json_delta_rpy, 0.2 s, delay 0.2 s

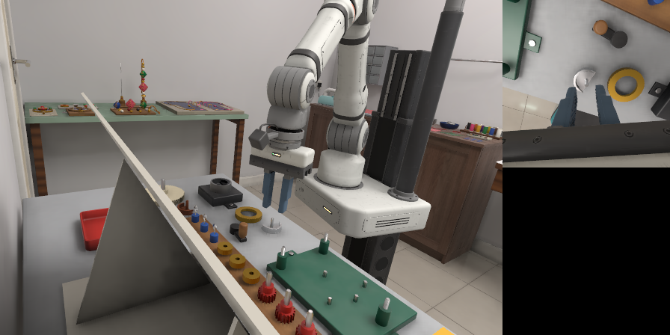R 459 312 57, 0 -1 -100, 62 -78 1, 24. Camera 738 821 323, -38 -87 -32, -93 36 10

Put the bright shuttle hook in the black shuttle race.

{"arm": {"position": {"x": 0.0, "y": 0.0, "z": -8.3}, "grip": 0.16}}
